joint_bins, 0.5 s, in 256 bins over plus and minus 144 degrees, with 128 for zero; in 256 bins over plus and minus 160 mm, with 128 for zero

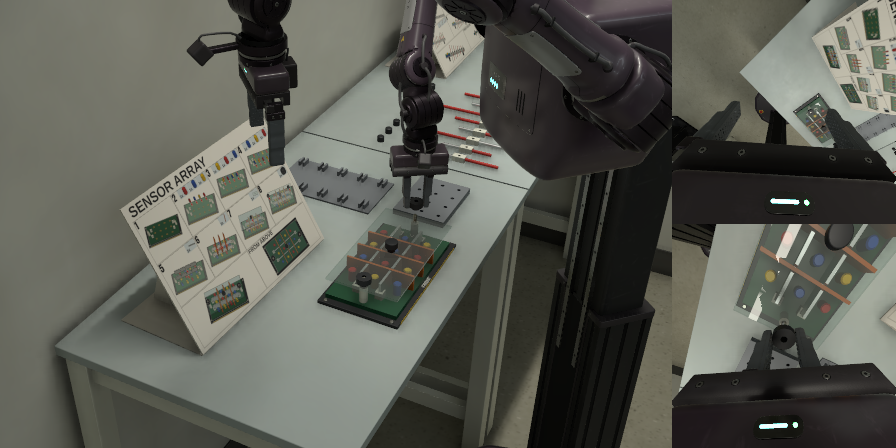R joints 40 99 -111 134 -24 -35 -158, 132 -335 956, 0 0 -100, 98 -20 0, 29. L joints 131 0 -117 74 -78 46 159, 512 -12 1336, 0 0 -100, 0 -100 0, 110. Torso joints 935. Base. Camera 764 1111 1967, -25 -79 -56, -95 30 0

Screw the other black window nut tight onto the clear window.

127 126 127 126 130 128 128 47 128 128 128 128 128 128 128 255 128 128 128 128
